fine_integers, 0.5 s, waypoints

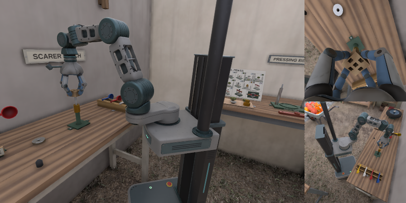R 529 -194 207, 0 1 -100, -43 -90 -1, 50, tips 0 -33 157, 35 0 157, 0 36 157, -34 0 157. Base. Camera 311 680 444, -24 -91 -33, -97 24 4
52865,-19399,20704,-30561,6859,-39,5042,0,-3333,15703,3518,0,15713,0,3610,15738,-3439,0,15699,0,0,0

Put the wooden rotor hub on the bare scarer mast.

52872,-19399,16121,-30554,6846,-28,3593,0,-2158,15281,1741,0,15061,0,1711,15065,-1669,0,15036,1,0,-2
